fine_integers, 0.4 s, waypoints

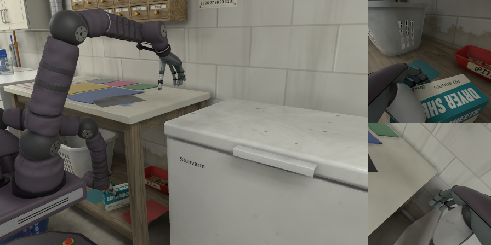R 620 -231 961, 0 0 -100, 99 17 0, 114, tips 15 -25 137, 21 109 141, 4 109 141, -13 110 136, -28 111 118. L 606 194 283, 52 -25 -82, -44 -90 0, 95, tips 16 15 140, 21 -96 141, 4 -95 141, -13 -95 136, -28 -98 122. Camera -314 -1067 1181, 74 60 -30, 62 -78 -2
62031,-23085,96056,-20187,-24013,-30,11420,1510,-2467,13730,2075,10928,14100,396,10949,14053,-1254,11002,13594,-2806,11110,11814,60557,19386,28284,28005,-6531,8865,9532,1570,1470,13973,2128,-9613,14118,358,-9511,14100,-1265,-9539,13613,-2787,-9783,12166

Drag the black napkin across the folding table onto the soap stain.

62026,-23109,96055,-20190,-24015,-27,11420,1511,-2436,13743,2108,10883,14112,394,10946,14055,-1256,10998,13595,-2808,11107,11815,58794,20077,29364,27999,-6533,8868,10098,1477,1675,13904,2123,-10061,14082,363,-10004,14069,-1260,-10084,13569,-2778,-10260,12100
